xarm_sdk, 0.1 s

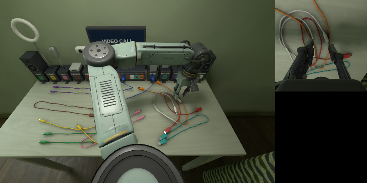R 636 -232 75, 0 0 -100, 13 -99 0, 38. Base. Head 0 50. Camera 233 0 573, 65 0 -76, 0 -100 0
arm.set_servo_cartesian([636.4, -232.3, 75.2, -180.0, -0.1, 7.4])
arm.set_gripper_position(269)
base.move(0.0, 0.0, 0.0)
head.move(0.1, 49.7)

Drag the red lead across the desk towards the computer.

arm.set_servo_cartesian([628.4, -233.3, 63.2, -180.0, -0.1, 7.3])
arm.set_gripper_position(85)
base.move(0.1, 0.0, 0.0)
